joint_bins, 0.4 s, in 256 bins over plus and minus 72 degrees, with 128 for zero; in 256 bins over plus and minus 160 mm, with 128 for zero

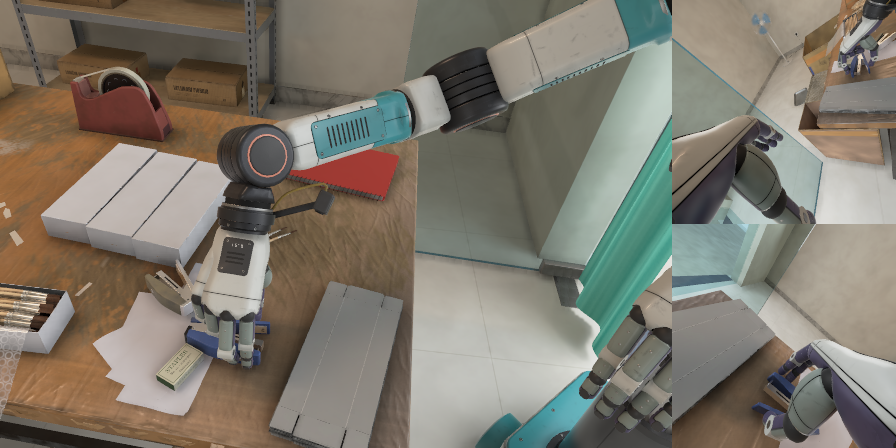R joints 39 39 -23 62 74 -65 -53, 601 -352 27, 0 0 -100, 71 71 0, 51, tips 15 14 122, 24 81 123, 6 79 124, -9 31 78, -18 32 70. L joints 18 -5 -46 130 -22 -115 32, 380 -41 168, 0 0 -100, -100 0 0, 93, tips 15 10 122, 21 -103 119, 4 -105 123, -13 -106 119, -28 -101 98. Torso joints 374. Camera 770 -9 525, -50 -59 -64, -80 60 8

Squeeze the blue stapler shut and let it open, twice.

128 128 128 128 128 128 128 146 128 127 128 128 126 128 128 128 128 128 128 128 128 128 128 128 128 128 128 128 128 128 255 128 128 128 128 128 128 128 128 128 128 128 128 128 128 128 128
